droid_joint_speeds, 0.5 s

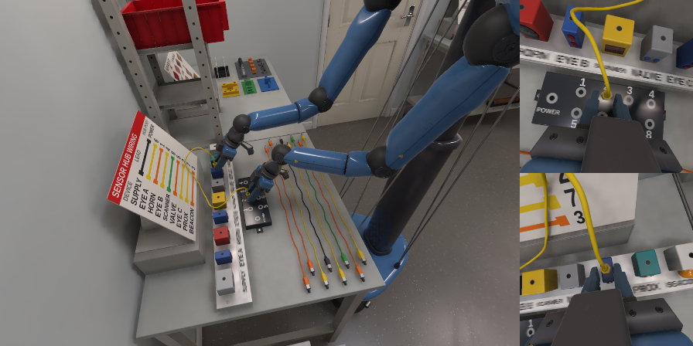R joints -7 22 69 -5 -56 8, 696 -158 97, 58 0 -82, 0 -100 0, 28. L joints -30 12 76 -20 -59 36, 580 2 53, 57 1 -82, 1 -100 -1, 28. Torso joints 817. Base. Camera 598 641 814, -7 -70 -71, -98 17 -7

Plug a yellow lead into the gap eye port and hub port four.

[0.00, -0.05, 0.22, 0.01, -0.16, -0.01, 0.71, -0.02, -0.05, 0.20, 0.02, -0.15, -0.04, 0.70, 0.000, 0.000, 0.000, 0.000]
